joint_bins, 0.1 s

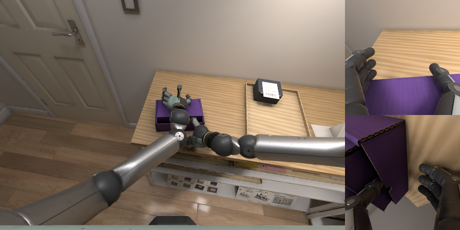R joints 57 48 -103 112 3 -38 -83, 536 -72 848, 63 43 -64, -71 -1 -71, 65, tips 0 -45 145, 23 38 146, 0 38 146, -23 37 146. L joints 27 -3 -54 70 45 -37 96, 720 -19 893, 92 4 -39, -3 -99 -16, 100, tips 0 60 145, 23 -57 147, 0 -57 147, -23 -58 146. Torso joints 790. Base. Head 0 53. Camera 128 -2 1508, 60 0 -80, 0 -100 0

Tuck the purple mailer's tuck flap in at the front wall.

128 131 128 133 128 126 127 115 128 127 127 128 125 128 128 125 128 128 125 128 128 128 128 128 128 128 128 204 128 128 128 128 128 128 128 128 128 128 128 128 128 128 128 128 128 128
